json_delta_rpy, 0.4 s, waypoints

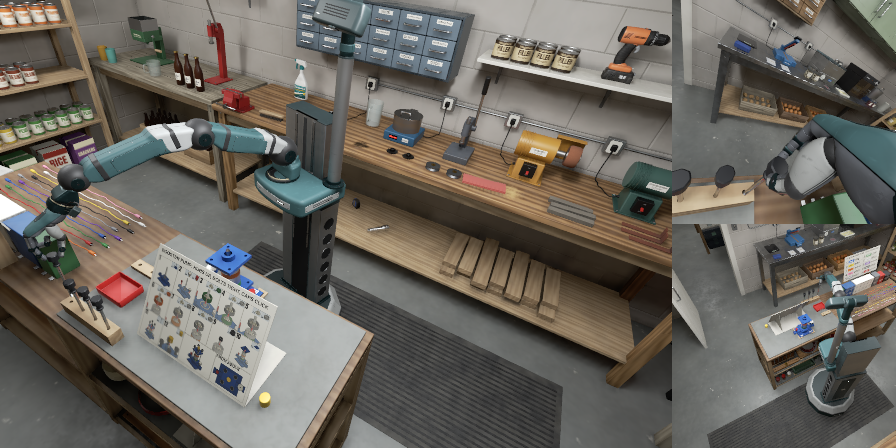R 850 -46 246, 6 18 -98, 95 -33 0, 12, tips 15 27 124, 15 64 125, 7 44 68. Base. Camera 857 1003 1008, -60 -52 -61, -70 70 9

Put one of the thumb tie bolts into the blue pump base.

{"arm": {"position": {"x": -79.9, "y": 24.7, "z": 37.2}, "rotation": {"roll": -0.2, "pitch": 0.3, "yaw": 1.5}, "grip": 0.00, "thumb": {"thumb_x": 1.0, "thumb_y": 10.8, "thumb_z": -2.6}, "index": {"index_x": 1.3, "index_y": -10.4, "index_z": -2.7}, "middle": {"middle_x": 0.0, "middle_y": 0.0, "middle_z": -3.7}}}
